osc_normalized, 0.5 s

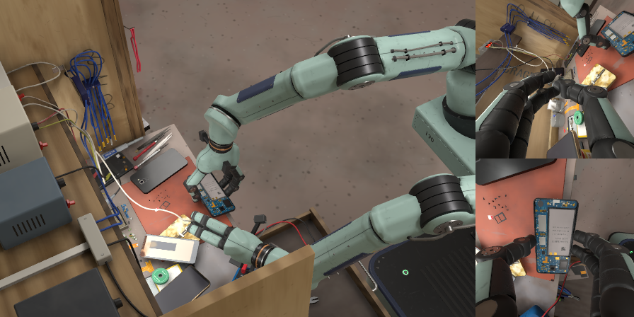R 716 -375 22, 20 1 -98, -98 -2 -20, 63, tips 0 -44 176, 15 41 178, -15 41 178. L 821 -227 150, 46 -88 -15, -46 -8 -89, 0, tips 0 8 175, 15 -7 177, -15 0 175. Camera 1133 664 1650, -26 -54 -80, -88 47 -3

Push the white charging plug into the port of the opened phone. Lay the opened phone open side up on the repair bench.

[-0.024, 0.108, 0.283, -0.021, -0.098, 0.458, 0.37, 0.000, 0.000, 0.000, 0.000, 0.000, 0.000, 0.000, 0.000, 0.000, 0.000, 0.000, 0.000, 0.000, 0.000, 0.000, 1.00, 0.000, 0.000, 0.000, 0.000, 0.000, 0.000, 0.000, 0.000, 0.000]
